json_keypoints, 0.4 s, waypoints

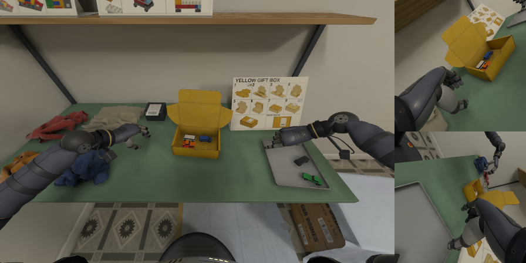R 504 -368 98, 40 7 -91, -18 98 0, 60, tips 15 -4 124, 15 98 125, 6 43 74, -10 40 66, -22 39 60. L 500 237 132, 27 -19 -94, -77 54 -34, 36, tips 15 -21 124, 21 -73 126, 4 -72 125, -12 -73 121, -28 -75 110. Base. Head 0 46. Camera 131 0 575, 70 0 -72, 0 -100 0
{"right": {"points": [456.1, -376.8, 207.9, 511.5, -407.5, 98.4, 497.4, -328.4, 98.5], "thumb": [14.8, -4.5, 124.3], "index": [14.9, 98.4, 125.4], "middle": [6.1, 43.4, 73.7], "ring": [-10.2, 40.0, 66.0], "little": [-21.5, 38.8, 59.7]}, "left": {"points": [466.6, 260.1, 244.6, 477.7, 252.0, 122.1, 521.3, 221.6, 141.1], "thumb": [14.7, -21.0, 123.8], "index": [21.0, -72.6, 125.5], "middle": [4.0, -72.3, 125.2], "ring": [-12.4, -72.9, 121.3], "little": [-27.9, -75.1, 109.7]}, "base": [0.0, 0.0, 0.000], "head": [0.001, 0.799]}

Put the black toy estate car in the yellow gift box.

{"right": {"points": [432.9, -528.5, 184.2, 490.6, -547.4, 73.1, 458.6, -473.4, 73.1], "thumb": [14.8, -4.0, 124.3], "middle": [6.1, 43.5, 73.6], "ring": [-10.3, 40.0, 65.5], "little": [-21.3, 38.8, 59.8]}, "left": {"points": [466.6, 260.2, 244.7, 477.8, 252.1, 122.2, 521.2, 221.8, 141.1], "thumb": [14.7, -20.9, 123.8], "index": [20.4, -72.1, 125.5], "middle": [4.0, -72.4, 125.2], "ring": [-12.4, -72.6, 122.1], "little": [-27.9, -75.2, 109.7]}}
